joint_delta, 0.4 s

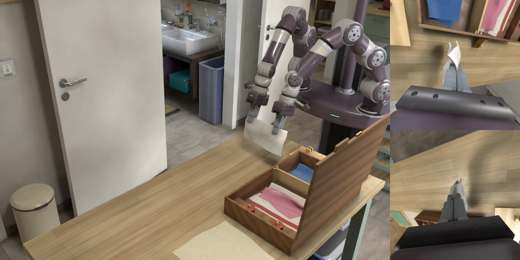R joints -5 4 34 104 -7 20 -77, 461 -162 173, 32 -1 -95, -95 3 -32, 6. L joints -32 23 14 102 -21 26 -42, 466 -23 174, 33 -2 -94, 94 -3 33, 5. Torso joints 770. Base. Camera 1706 788 953, -61 -64 -47, -73 69 0

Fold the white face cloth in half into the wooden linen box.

R416499506469412505657499 L565449515549461452484495 B500500500
